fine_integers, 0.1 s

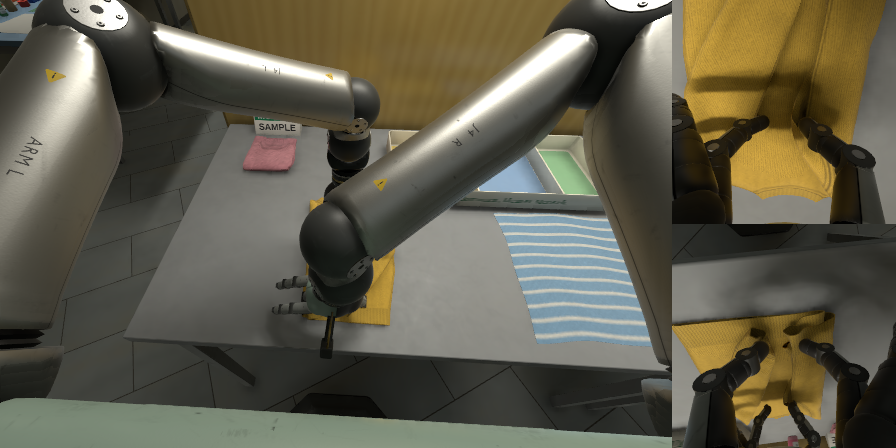R 343 23 34, 23 7 -97, 0 100 7, 31, tips 0 -25 145, 23 102 129, 0 23 147, -23 102 129. L 504 2 37, -17 0 -99, 0 100 0, 30, tips 0 25 145, 23 -98 133, 0 -23 146, -23 -99 132. Base. Head 3 52. Camera 130 4 559, 61 3 -79, 5 -100 0
34329,2286,3384,186,29110,1059,3053,0,-2495,14525,2303,10212,12920,0,2328,14683,-2303,10216,12908,50361,239,3724,24,-29736,35,2996,0,2467,14506,2303,-9796,13322,0,-2299,14648,-2303,-9945,13197,0,0,0,513,9070

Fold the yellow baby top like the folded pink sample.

34258,2170,4215,167,29034,938,3015,0,-2489,14534,2303,10243,12893,0,2363,14697,-2303,10227,12899,50388,129,4538,26,-29739,36,3031,0,2474,14501,2303,-10264,12859,0,-2311,14642,-2303,-10285,12859,2,-4,1,518,9068
